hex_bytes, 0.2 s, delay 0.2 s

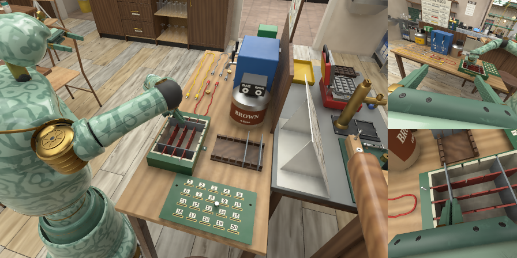R -51 691 773, 55 82 -16, -28 0 -96, 3. L -543 438 1017, 97 21 -7, -7 1 -100, 110. Base. Camera 769, 0 69 72, 100 0 0

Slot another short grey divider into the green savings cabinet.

7B77FD86A800800800FFF800800800800800800000800800800
